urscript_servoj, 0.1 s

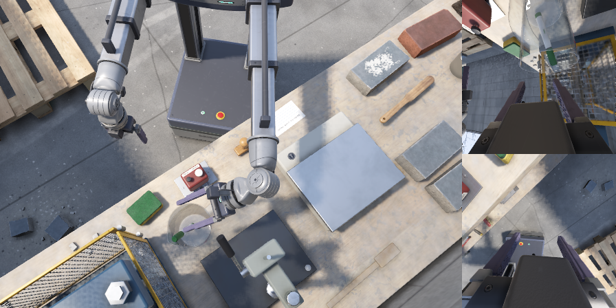R joints -3 96 96 0 -90 3, 642 -134 959, 0 0 -100, 0 -100 0, 80. L joints 9 165 165 56 -76 101, 860 105 1068, 37 -75 -54, 89 46 -3, 60. Torso joints 709. Camera 961 243 1952, -31 -5 -95, -18 98 0
servoj([-0.0601, 0.096, 0.096, -0.0005, -1.5715, 0.0602]) # right
rq_move(0) # right
servoj([0.1568, 0.165, 0.165, 0.9765, -1.3177, 1.7672]) # left
rq_move(65) # left
set_torso([0.709])

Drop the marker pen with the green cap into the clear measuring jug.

servoj([0.1517, 0.142, 0.142, 1.0676, -1.2953, 1.7532]) # left
rq_move(0) # left
